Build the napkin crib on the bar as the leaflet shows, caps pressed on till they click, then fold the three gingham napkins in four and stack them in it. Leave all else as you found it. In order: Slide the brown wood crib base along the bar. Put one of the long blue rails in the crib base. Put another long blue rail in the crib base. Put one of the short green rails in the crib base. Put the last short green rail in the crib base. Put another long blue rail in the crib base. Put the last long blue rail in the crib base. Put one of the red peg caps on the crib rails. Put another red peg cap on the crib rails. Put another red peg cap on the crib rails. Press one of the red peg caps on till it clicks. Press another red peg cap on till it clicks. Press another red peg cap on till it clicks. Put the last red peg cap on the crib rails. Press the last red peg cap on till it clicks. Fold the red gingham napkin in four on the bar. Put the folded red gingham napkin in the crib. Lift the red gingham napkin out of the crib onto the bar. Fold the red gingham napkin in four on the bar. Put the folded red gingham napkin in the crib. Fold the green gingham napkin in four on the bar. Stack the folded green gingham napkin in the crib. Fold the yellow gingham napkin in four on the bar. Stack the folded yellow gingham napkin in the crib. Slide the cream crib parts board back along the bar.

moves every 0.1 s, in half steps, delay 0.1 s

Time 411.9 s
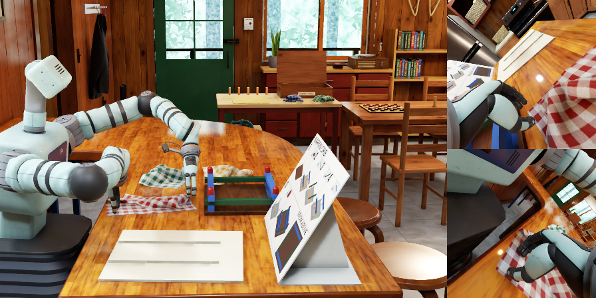C513 R413642667500600500483500599032t513517604i518562605m503562605e410590573 L471633679499600500478500598026t513480604i518442605m504441605e421575762

hold
hold
hold
L494506501502496498500
L494510499502494498500
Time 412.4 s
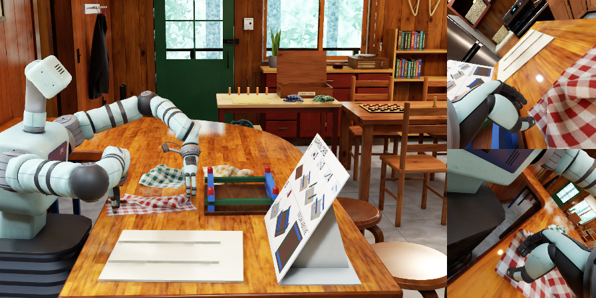C513 R413642668500600500483500599032t513517604i518562605m503562605e410590573 L470633679499600500478500598026t513480604i518442605m504441605e421575762

L494514497500492498500
L494520497500488498500
L494526499500488498500
L492528499500490498500
L492524499502492500500
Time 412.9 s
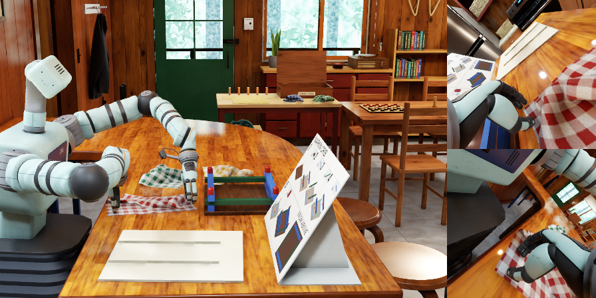C513 R413642668500600500483500599032t513517604i518562605m503562605e410590573 L470639679500600500469500595026t513480604i518442605m504441605e421574762

L492516499
L492508499500498498500
hold
L496500501
Le517530476
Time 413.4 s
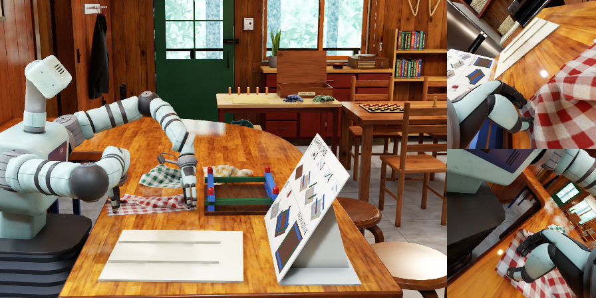C513 R413642668500600500483500599032t513517604i518562605m503562605e410590573 L470642679500600500467500594026t513480604i518442605m504441605e421575761

hold
hold
L494500499
R495506505 L494504499
R495510507 L494508501
hold
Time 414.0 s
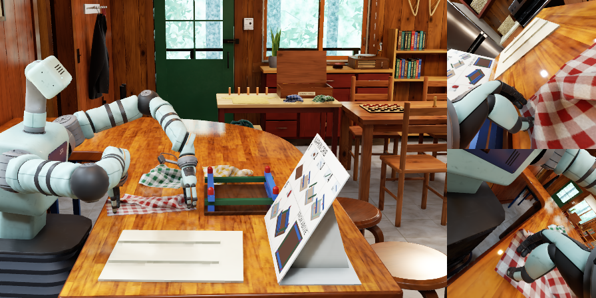C513 R413642668500600500483500599032t513517604i518562605m503562605e410590573 L470642679500600500467500594026t513480604i518442605m504441605e421574761

R496502503
R496502503
R494504503 L494502499
R494506503 L494504499
R496506503
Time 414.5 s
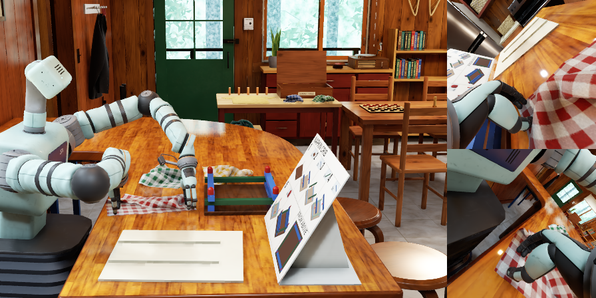C513 R413643668500600500483500599032t513517604i518562605m503562605e411591574 L470643679500600500467500594026t513480604i518442605m504441605e421574761

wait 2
Rt500503500i500497500m500497500 Lt500498500i500502500m500503500
Rt500505500i500495500m500495500 Lt500496500i500504500m500505500
R494506503
Rt500504500i500495500m500495500 L496504500t500497500i500504500m500505500
Rt500504500i500495500m500495500 Lt500497500i500504500m500505500
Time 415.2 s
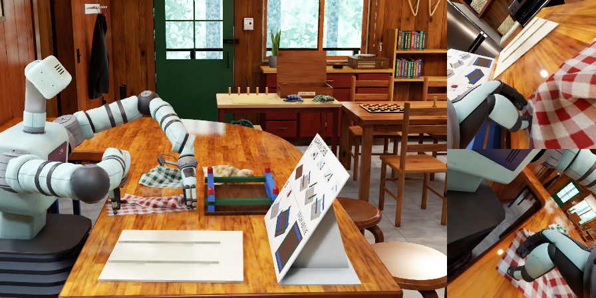C513 R413643668500600500484500599026t513519604i518558605m503558605e411591574 L470643679500600500467500594020t513477604i518445605m504445605e421574761

R496506503t500504500i500495500m500495500 L494504501t500497500i500504500
Rt500505500i500495500m500495500 Lt500497500i500504500m500505500
Rt500505500i500495500m500495500 Lt500497500i500504500m500505500
Rt500505500i500495500m500495500 Lt500496500i500504500
Rt500505500i500495500m500495500 L496506501i500504500m500505500
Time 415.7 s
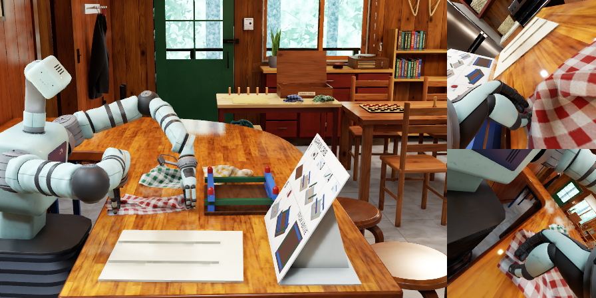C513 R413643668500600500484500599015t513523605i518551605m503551605e411591574 L470643678500600500467500594010t513474604i518450605m504452605e421574761

Rt500505500i500494500m500495500 Lt500496500i500504500m500505500
Rt500506500i500494500m500495500 Lt500496500i500504500m500505500
Rt500506500i500494499m500494500 L494504501t500496500i500504500m500505500
Rt500506500i500493498m500494500 Lt500496500i500504500m500504500
Rt500507499m500494499 Lt500495500i500505499
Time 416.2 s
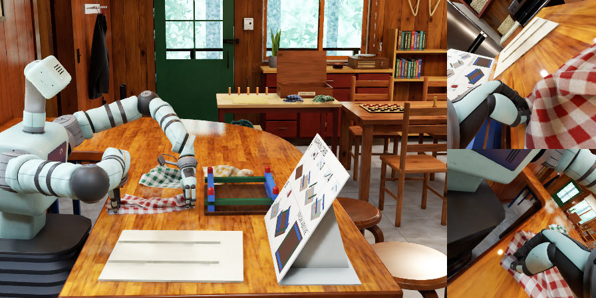C513 R413643668500600500484500599001t512529605i518543606m503543606e411591574 L470643679500600500467500594000t513470605i518456605m504459605e421574761

R496506503t501508497m501497498 Lt500494500i500505499
Rt502519493i498488495m501494496 L496506501t500492497i499505498m500503498
Rt503528487i497482491m501490494 Lt502480492i498513494m500508496
Rt504530485i497481490m501489494 Lt503470486i497519491m501511494
L496504499t503468484i497519490m502510494
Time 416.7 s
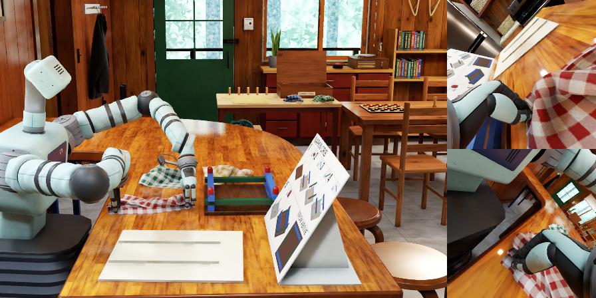C513 R413643668500600500484500599000t512532605i518541605m504540605e411591574 L470642679500600500467500594000t513470605i518459605m503461605e421574761

R494506503
R494508503
L494504501
hold
Ri497482490 L496506499
hold
R494506501
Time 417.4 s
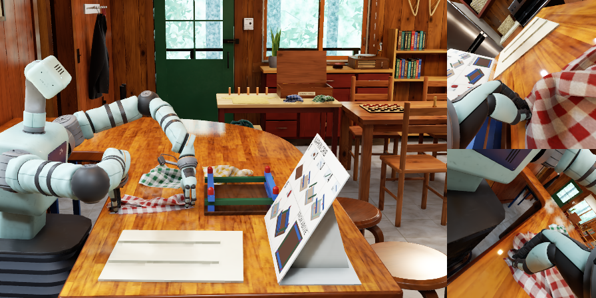C513 R413643669500600500483500599000t511533604i518540605m503540605e411591574 L470643679500600500467500594000t513468605i518458605m503463604e421574761

hold
hold
hold
R494508503
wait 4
R494506501
hold
hold
L494504499
hold
hold
R494504503 L494500499
R494498503 L496496499
R494492501 L496490499
R494486501 L494484501
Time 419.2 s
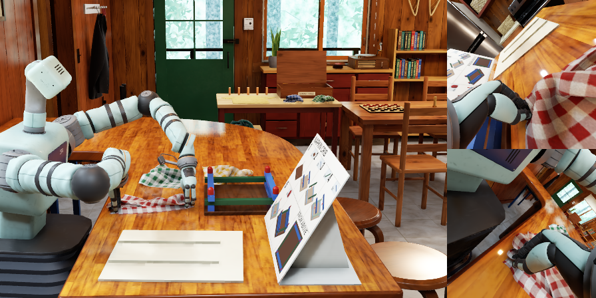C513 R413643669500600500483500599000t511533604i518540605m503540605e411591574 L470642679500600500467500594000t513468605i518458605m503464604e421574761

R494480503 L494478501
R493474505 L494472499
R496470503 L494470499
R496470503 L496470500
R496482503 L496480500
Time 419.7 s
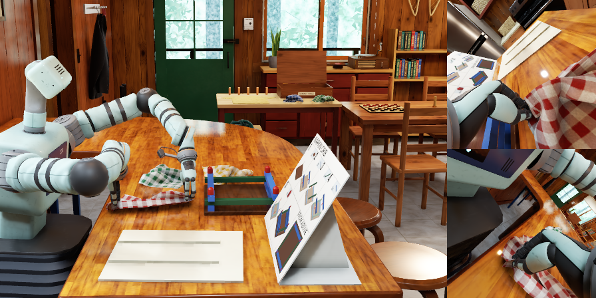C513 R413636668500600500484500599000t511533604i518540605m503540605e410586573 L470636679500600500467500594000t513468605i518458605m503464604e420571761

R496494503
hold
hold
hold
R493488507500502500500 L494486503
R492472513500504500500 L493470505498502498500
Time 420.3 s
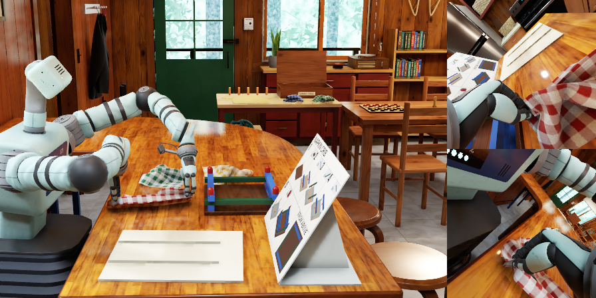C513 R413633668500600500483500599000t511533604i518540605m503540605e410585574 L470633679500600500467500594000t513468605i518458605m503464604e419570762

R491456521500506500500 L491456507496506498500
R491444525500506500500 L491446509496506498500e512516487
R491438527500506498500 L493442509496506498500
R489440525500508498500 L491440507496506498500
R489442523500508500500 L491442507494506497500
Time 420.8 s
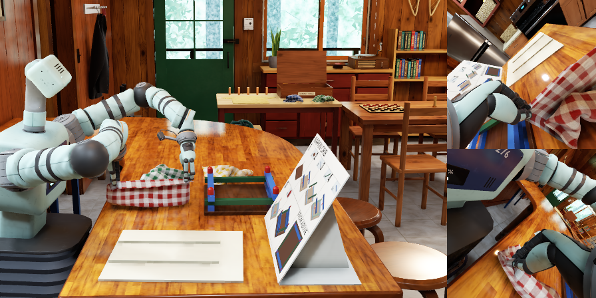C513 R412621673500600500488500599000t512533604i518540605m503540605e410575578 L469620680501600497471504596000t513468605i518458605m503464604e416567765

R491440525500506500500 L493440509494506497500
R492440529502506500500 L494444513494506499500
R494442533504506501500 L494444519492506499500
R493446537506506501500 L493446525490504497500e517534496
R495450542508506501500 L496448532486504496500e523544497
